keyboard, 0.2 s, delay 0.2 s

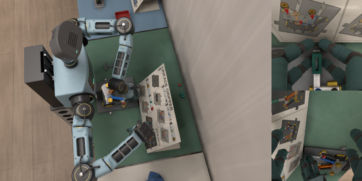R 2 1225 260, -9 96 25, -94 0 -34, 103, tips 19 -60 131, 19 59 131, -19 60 131, -19 -60 131. L -27 1326 491, 42 91 6, 15 0 -99, 6, tips 19 11 130, 19 -12 130, -19 -14 131, -19 15 131. Base. Camera 1371, -1 93 37, 100 2 0

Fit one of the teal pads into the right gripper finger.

L> z6 thumb 0 5 2 index 0 -4 2 middle 0 -5 1 ring 0 4 1
